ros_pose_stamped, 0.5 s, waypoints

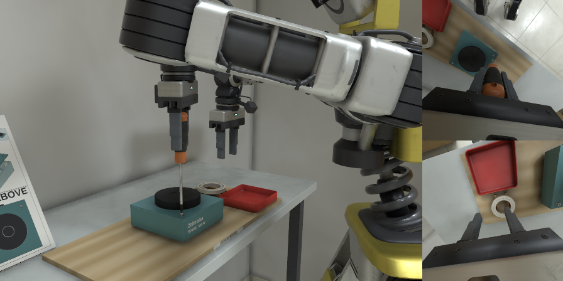R 308 -295 134, 0 0 -100, 46 89 0, 51. L 376 6 221, 0 0 -100, 9 100 0, 33. Base. Camera 220 721 368, 13 -97 -19, -99 -13 0
right_pose: {position: {x: 0.3080, y: -0.2948, z: 0.1342}, orientation: {x: 0.234, y: 0.972, z: 0.001, w: 0.001}}
right_gripper: {position: 0.0505}
left_pose: {position: {x: 0.3758, y: 0.0059, z: 0.2208}, orientation: {x: -0.047, y: -0.999, z: 0.000, w: 0.001}}
left_gripper: {position: 0.0328}
base: {forward: 0.0000, left: 0.0000, turn_left: 0.000}

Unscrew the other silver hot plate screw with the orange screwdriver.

right_pose: {position: {x: 0.3079, y: -0.2950, z: 0.1340}, orientation: {x: 0.234, y: 0.972, z: 0.000, w: 0.001}}
left_pose: {position: {x: 0.3744, y: 0.0052, z: 0.2213}, orientation: {x: -0.571, y: -0.821, z: 0.000, w: 0.001}}
left_gripper: {position: 0.0230}
